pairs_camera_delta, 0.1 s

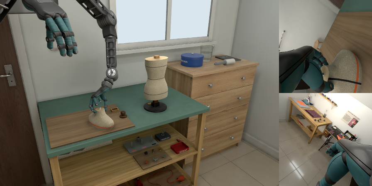R -210 -121 554, 5 90 42, 75 25 -62, 96, tips 15 -12 123, 21 106 124, 4 106 125, -13 107 122. L -230 98 1212, 18 98 -5, 93 -15 34, 45, tips 15 -16 124, 24 -77 125, 6 -75 125, -10 -42 56. Base. Camera 649, -1 -93 -38

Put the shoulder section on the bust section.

R: position x=+0 y=+0 z=+0 | L: position x=+0 y=-2 z=-1 grip=-15 thumb thumb_x=+3 thumb_y=-31 thumb_z=-8 index index_x=-2 index_y=+17 index_z=-3 middle middle_x=+0 middle_y=+15 middle_z=-4 ring ring_x=+0 ring_y=+0 ring_z=+0
